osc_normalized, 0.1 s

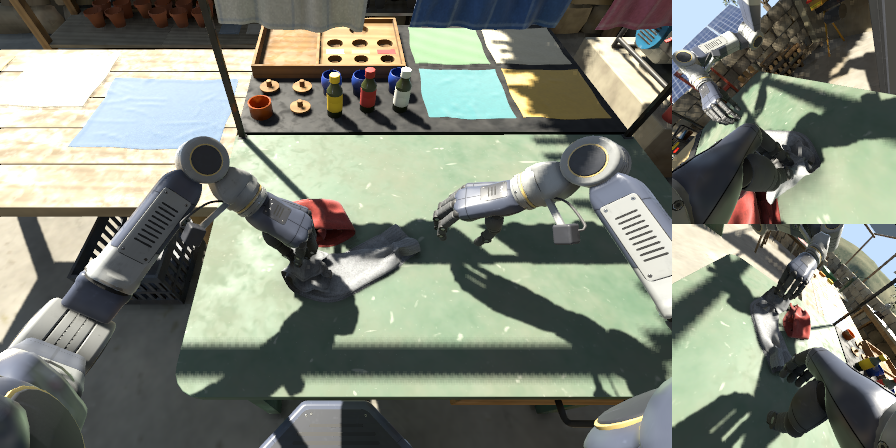R 446 -238 873, 0 0 -100, 26 97 0, 50, tips 15 14 125, 21 79 125, 4 79 125, -12 80 122, -28 82 109. L 406 75 862, -3 -8 -100, 28 96 -8, 0, tips 14 -41 125, 21 -53 126, 4 -52 125, -13 -47 121, -28 -49 109. Base. Head 0 55. Camera 106 -1 1402, 57 0 -82, 0 -100 0

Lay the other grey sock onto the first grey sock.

[0.000, 0.000, 0.000, 0.000, 0.000, 0.000, -0.04, 0.000, 0.000, 0.000, 0.000, 0.000, 0.000, 0.000, 0.000, 0.000, 0.000, 0.000, 0.000, 0.000, 0.000, 0.000, -0.010, -0.030, 0.015, 0.028, 0.000, 0.055, 1.00, 0.000, 0.000, 0.000, 0.000, 0.000, 0.000, 0.000, 0.000, 0.000, 0.000, 0.000, 0.000, 0.000, 0.000, 0.000, 0.000, 0.000, 0.000, 0.000, 0.000]
